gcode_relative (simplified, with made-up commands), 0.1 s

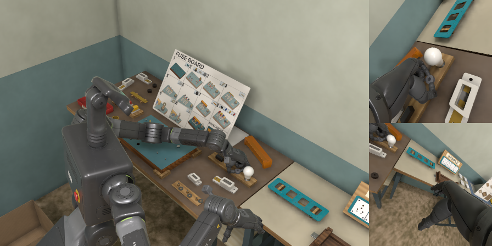R 362 -409 172, 0 0 -100, 100 1 0, 96, tips 15 -12 123, 21 106 124, 4 106 125, -13 107 122, -28 104 102. L 610 -44 11, 0 -1 -100, -97 25 0, 10, tips 17 -29 106, 18 -65 107, 6 -43 70, -10 -40 63, -21 -39 57. Base. Camera -190 -1042 1272, 37 69 -62, 89 -46 1

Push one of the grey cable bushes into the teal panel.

T2 G91 G1 X-0.2 Y-0.2 Z6.0 A0.0 B0.0 C0.0 S0.0
T2 M100 (ring) 0.1 0.1 -1.5
